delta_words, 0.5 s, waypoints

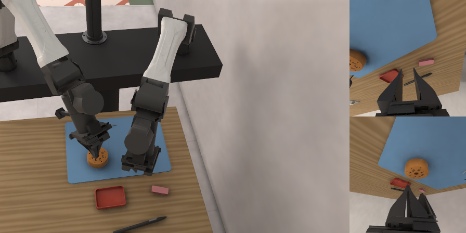R -106 868 554, 42 79 -45, 72 0 69, 1. L 29 878 523, -3 93 -38, 98 -5 -20, 28. Camera 1732, 11 77 63, 99 -14 0

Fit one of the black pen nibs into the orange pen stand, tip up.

R left 2 down 17 away 1 tipaway 1 tipleft 1 close 1 L right 0 tipaway 0
